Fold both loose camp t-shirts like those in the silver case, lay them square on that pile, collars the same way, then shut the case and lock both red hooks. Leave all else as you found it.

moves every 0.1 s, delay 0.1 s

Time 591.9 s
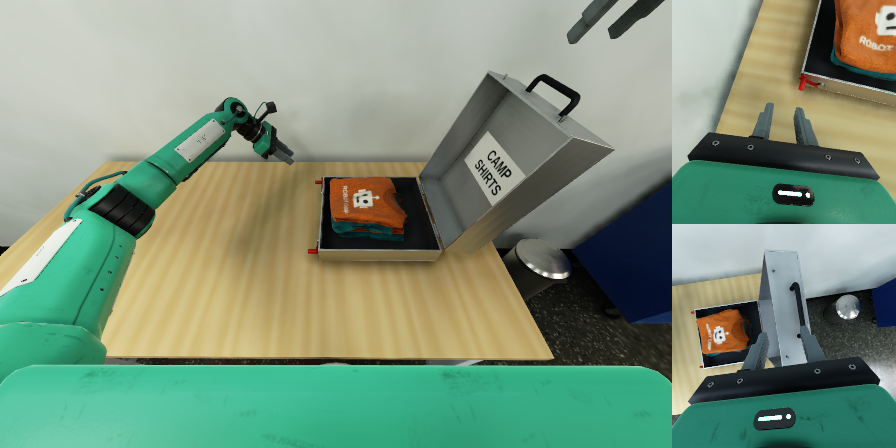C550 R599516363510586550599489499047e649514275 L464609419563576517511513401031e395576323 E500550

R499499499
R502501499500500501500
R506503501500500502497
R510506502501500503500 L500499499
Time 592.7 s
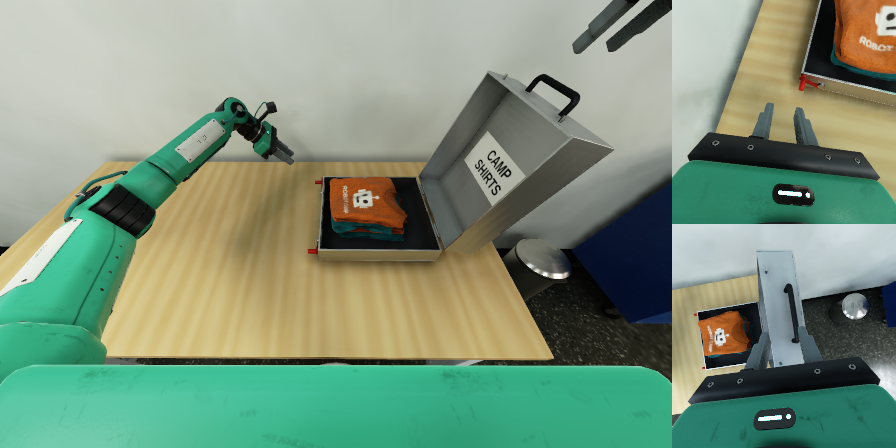C550 R605521365504586550600496500038e652519273 L464609419563576517511513401031e395576323 E500550

R511513506500500503497
R508513506500500503500
R505513507501500503497
R503513507501500502500
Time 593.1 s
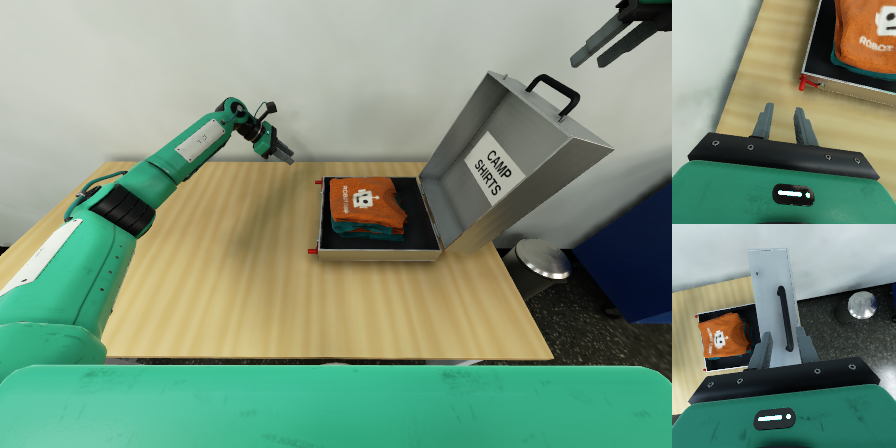C550 R609527368499587550600501500032e654523272 L464609419563576517511513401031e395576323 E500550

R501514507500500502500
R499515508500500502500e500502502
R498515509500500502496
R498514507
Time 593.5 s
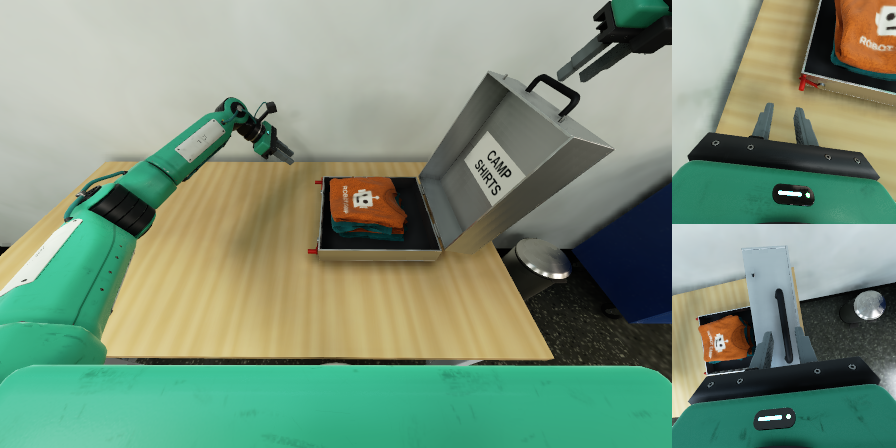C550 R610534372497586550600504500028e655526271 L464609419563576517511513401031e395576323 E500550

R498513507500500501500
R498510505
R498506503
hold
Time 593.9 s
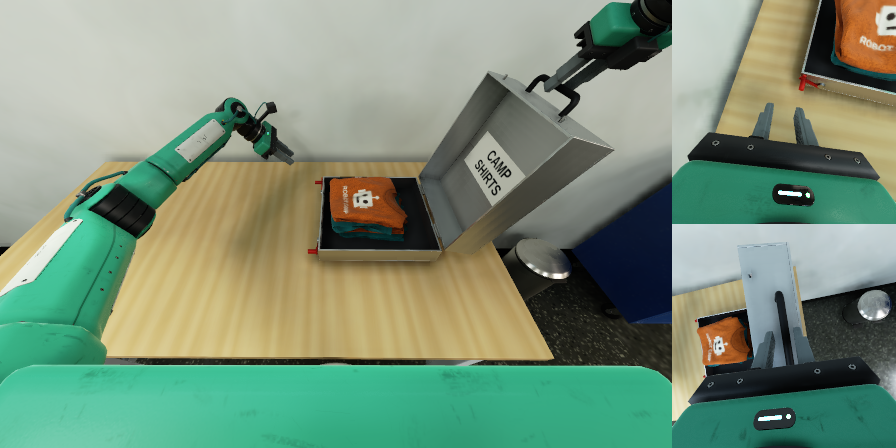C550 R609539375495587550600505500028e655527272 L464609419563576517511513401031e395576323 E500550

R499500499
R499499499
hold
R499499499501500500496
hold
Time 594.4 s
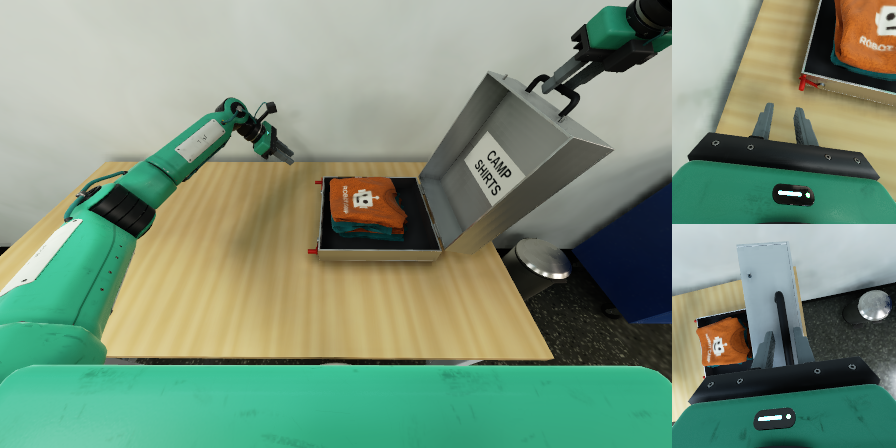C550 R609540376495586550600505500028e655527273 L464609419563576517511513401031e395576323 E500550

R499498498500500500496
hold
R499499499500500500496
R499499499
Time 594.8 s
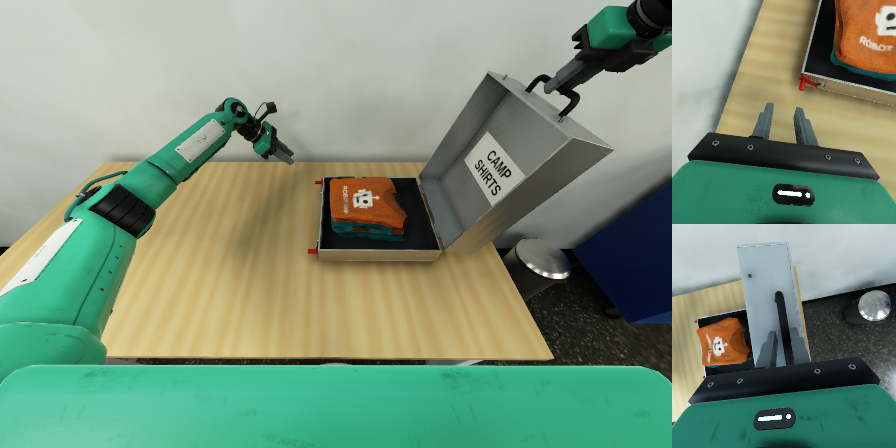C550 R609540376495586550600505500017e655528273 L464609419563576517511513401031e395576323 E500550

R499499499500500500496
hold
R498499499500500500497
hold
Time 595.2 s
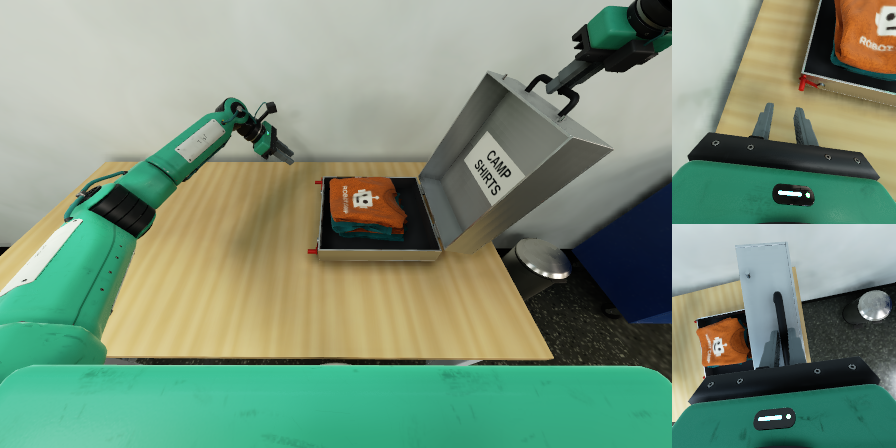C550 R610540376495586550600505500012e655528273 L464609419563576517511513401031e395576323 E500550

R498499499500500500497
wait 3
R493497499
R488495499500500499500
R481493499500500498500
R475492499500500497500
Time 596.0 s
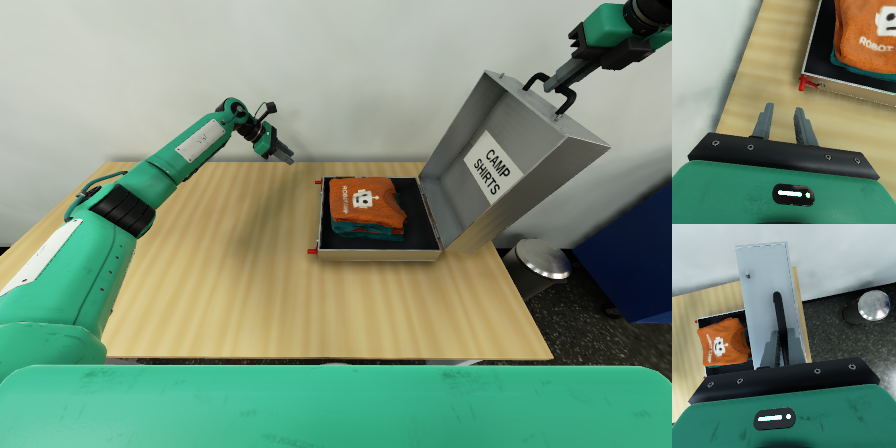C550 R607539376497586550600504499012e654527274 L464609419563576517511513401031e395576323 E500550

R469491499500500496500
R465491499500500496500e485482518
R463492500500500495500e483480519
R461493500500500495500e481480520
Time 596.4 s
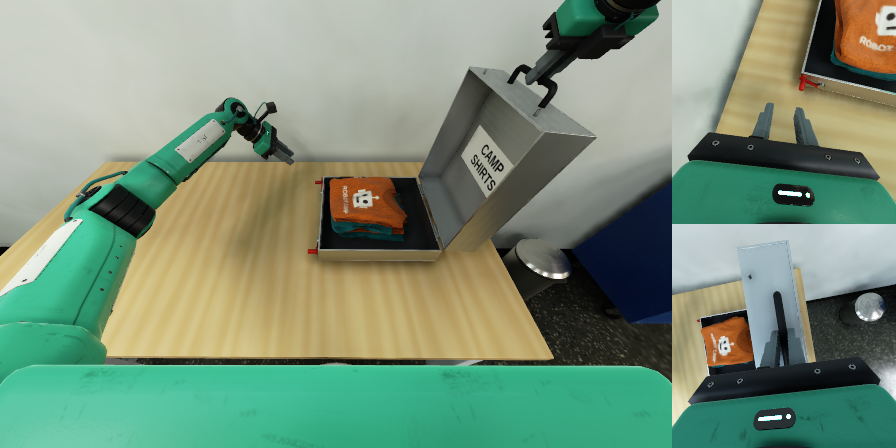C550 R595535376502586550600499499012e650521279 L464609419563576517511513401031e395576323 E500550

R460494500500500495500
R461495500500500495500
R461497500500500496500
R461499500500500496500
